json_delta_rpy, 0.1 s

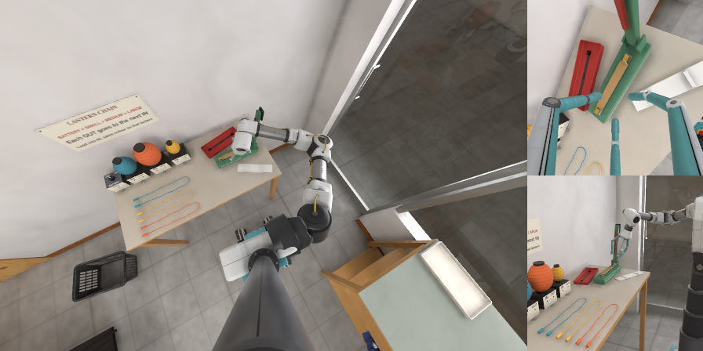R 576 -73 179, 40 9 -91, -91 -6 -41, 56, tips 0 -35 200, 29 18 200, -29 17 199. Base. Camera 30 -28 1131, 33 -13 -93, -38 -93 0

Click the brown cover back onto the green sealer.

{"arm": {"position": {"x": -13.6, "y": -3.2, "z": 5.7}, "rotation": {"roll": 0.6, "pitch": -3.0, "yaw": 0.0}}}
